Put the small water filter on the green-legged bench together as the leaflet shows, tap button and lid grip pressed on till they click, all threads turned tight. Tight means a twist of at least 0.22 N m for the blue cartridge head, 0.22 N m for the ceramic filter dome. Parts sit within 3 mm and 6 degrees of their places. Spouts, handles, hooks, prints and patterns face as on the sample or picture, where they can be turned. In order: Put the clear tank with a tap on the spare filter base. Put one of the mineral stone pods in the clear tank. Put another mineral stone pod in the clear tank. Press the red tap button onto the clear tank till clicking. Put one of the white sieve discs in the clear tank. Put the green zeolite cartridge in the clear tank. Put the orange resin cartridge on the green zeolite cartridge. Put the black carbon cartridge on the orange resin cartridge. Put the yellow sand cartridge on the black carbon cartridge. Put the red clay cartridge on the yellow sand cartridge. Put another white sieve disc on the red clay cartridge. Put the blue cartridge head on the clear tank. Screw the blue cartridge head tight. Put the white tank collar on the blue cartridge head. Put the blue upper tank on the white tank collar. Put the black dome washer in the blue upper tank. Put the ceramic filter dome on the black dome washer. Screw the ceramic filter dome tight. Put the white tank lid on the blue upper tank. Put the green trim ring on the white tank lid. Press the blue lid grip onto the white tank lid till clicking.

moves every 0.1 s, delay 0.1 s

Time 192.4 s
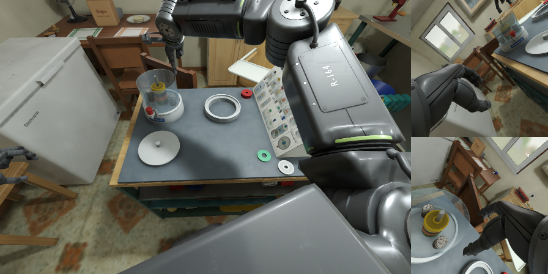C553 R481575393500600500481500598075t513495605i520583606m506583605r492534555l482533550e552524327 L386591293501595531496531405040t513487604i520434605m505435605r492466556l482468550e384552183 E478554

R577518519500515499500e543505499
R576523518500515499500e541510498
R575528518500517500500e536513498
R573531518500519500500
R572534518500520500500e528524499
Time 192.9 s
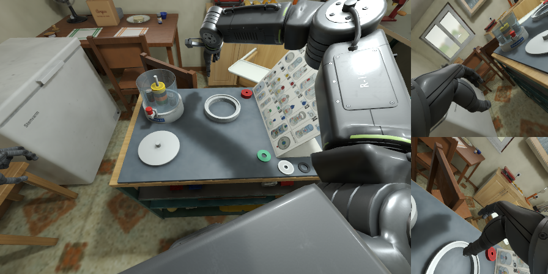C553 R511584400500600500503500600075t513495605i520583606m506583605r492534555l482533550e567527327 L386591293501595531496531405040t513487604i520434605m505435605r492466556l482468550e384552183 E478554

R571536517500520499500
R570538517500520499500
R568539516500519499500
R561537515500516500500
R553532513500514500500
